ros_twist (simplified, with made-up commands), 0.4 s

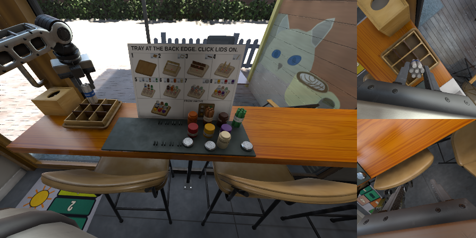R 421 -416 184, 0 0 -100, 0 -100 0, 70. L 467 529 145, 15 20 -97, 81 -59 0, 36. Base. Head 17 43. Camera 119 24 413, 70 22 -68, 29 -96 0

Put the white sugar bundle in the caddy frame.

right_twist: {linear: {x: 0.000, y: 0.000, z: 0.000}, angular: {x: 0.00, y: 0.00, z: 0.00}}
right_gripper: {position: 0.070}
left_twist: {linear: {x: 0.047, y: 0.163, z: -0.036}, angular: {x: 0.02, y: 0.00, z: 0.22}}
left_gripper: {position: 0.026}
cmd_vel: {linear: {x: 0.000, y: 0.000}, angular: {z: 0.000}}
head: {pan: 0.00, tilt: 0.00}
